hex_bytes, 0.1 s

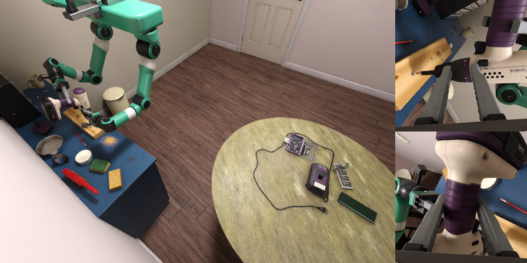R -747 699 763, 38 56 -74, -76 65 10, 47. L -674 777 754, -81 22 55, 1 -92 38, 30. Base. Camera 1017, -1 78 62, 100 2 0

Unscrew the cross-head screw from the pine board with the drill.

7FA80C80A80080080086A8008008008008008009E7800800800
